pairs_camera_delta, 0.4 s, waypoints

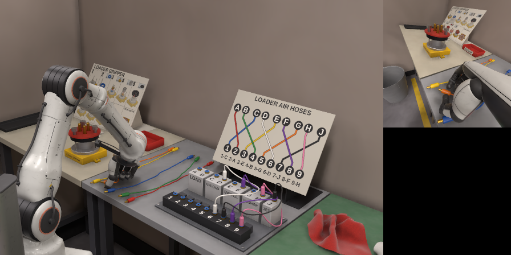R -319 218 1870, -41 84 35, 4 -36 93, 7, tips 25 46 154, 25 87 156, 9 62 105, -14 57 94, -30 55 85. Base. Camera 890, 2 -93 -36

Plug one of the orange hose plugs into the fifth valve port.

position x=+0 y=+0 z=+0 rotation rx=+0.0 ry=+0.1 rz=+0.1 grip=-7 thumb thumb_x=+0 thumb_y=+5 thumb_z=+0 index index_x=+1 index_y=-5 index_z=+0 middle middle_x=-1 middle_y=+1 middle_z=+1 ring ring_x=+0 ring_y=+0 ring_z=+0 little little_x=+0 little_y=+0 little_z=+0 | base forward=+0 left=+0 turn_left=+0.0
